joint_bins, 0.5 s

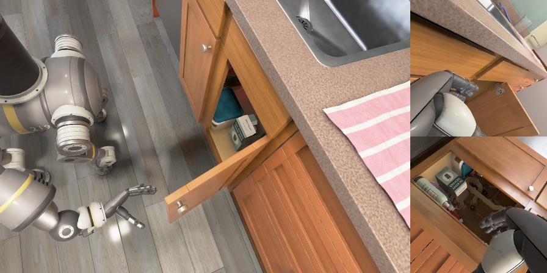R joints -5 22 30 66 143 -55 142, 376 -507 572, 87 -46 -20, 43 89 -16, 81, tips 13 -11 103, 17 89 104, 4 90 105, -11 90 102, -23 86 87. L joints 26 31 -5 119 89 -62 44, 537 86 853, -29 -95 -14, -92 23 32, 81, tips 13 10 103, 18 -89 104, 3 -89 105, -11 -90 102, -24 -88 86. Torso joints 140. Camera 426 -619 1299, 21 37 -91, 96 -25 12

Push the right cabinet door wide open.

98 113 138 159 131 127 128 255 128 128 128 128 128 128 128 128 128 128 128 128 128 128 128 128 128 128 128 128 128 128 255 128 128 128 128 128 128 128 128 128 128 128 128 128 128 128 128
